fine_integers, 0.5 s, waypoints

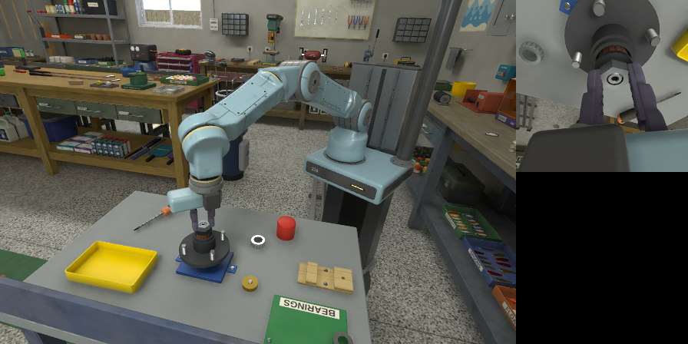R 755 53 125, 1 0 -100, 95 -31 1, 24. Camera 1024 470 505, -63 -63 -46, -72 70 3
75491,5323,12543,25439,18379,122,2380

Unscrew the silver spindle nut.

75651,4069,12543,13174,28423,90,3
